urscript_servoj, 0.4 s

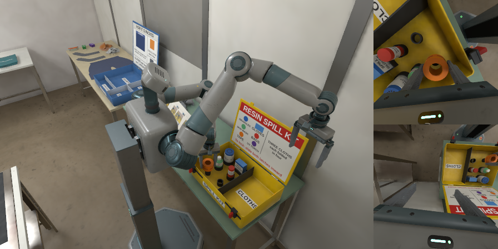R joints 137 -10 119 94 43 75 116, 541 -480 1345, 0 0 -100, 0 100 0, 128. L joints 84 5 -113 125 -109 75 15, 346 -37 953, 0 1 -100, -94 33 0, 74. Torso joints 854. Base. Camera -215 -876 2094, 35 70 -63, 88 -48 -4
servoj([2.3962, -0.1808, 2.0790, 1.6360, 0.7500, 1.3053, 2.0198]) # right
rq_move(0) # right
servoj([1.4680, 0.0848, -1.9693, 2.1865, -1.9004, 1.3144, 0.2615]) # left
rq_move(108) # left
set_torso([0.854])
set_base([0.000, 0.000, 0.0000])

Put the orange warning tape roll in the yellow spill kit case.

servoj([1.4526, 0.0850, -1.9816, 2.1755, -1.9220, 1.3099, 0.2581]) # left
rq_move(116) # left
set_base([0.000, 0.000, 0.0001])
